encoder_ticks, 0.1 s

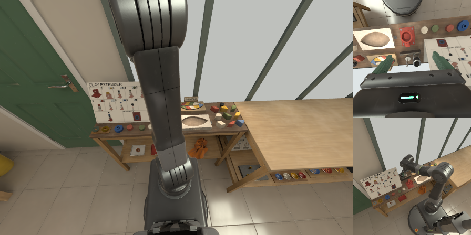R joints -20 19 90 0 71 20, 472 83 293, 0 0 -100, 0 100 0, 110. Torso joints 478. Base. Camera -91 -2 717, 66 -3 -75, -4 -100 0
1818,2261,3076,2048,2855,2278,110,478,0,0,2048

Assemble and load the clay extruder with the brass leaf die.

1807,2264,3079,2048,2850,2289,70,478,0,0,2048
